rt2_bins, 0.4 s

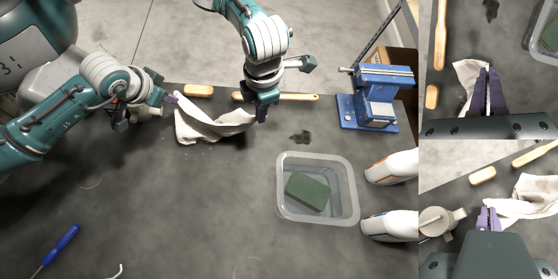R 206 214 932, -15 50 -85, 97 25 -2, 3. L 382 350 932, 8 14 -99, 91 -41 2, 4. Camera 539 72 1411, -35 27 -90, 63 78 -1

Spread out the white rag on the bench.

0 94 140 185 153 154 130 252 92 160 186 114 126 117 254
